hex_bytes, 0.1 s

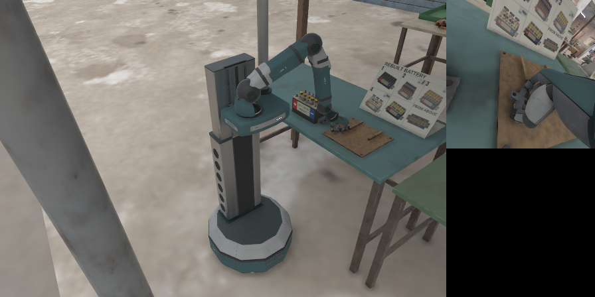R 560 1076 1478, 0 99 16, 100 0 0, 6, tips 18 32 106, 18 61 108, 6 44 69. Base. Camera 1919, -5 61 79, 100 9 0

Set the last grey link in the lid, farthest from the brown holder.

80C7FD7CC7F882782FF9F8008008008008008008008007F3800800800
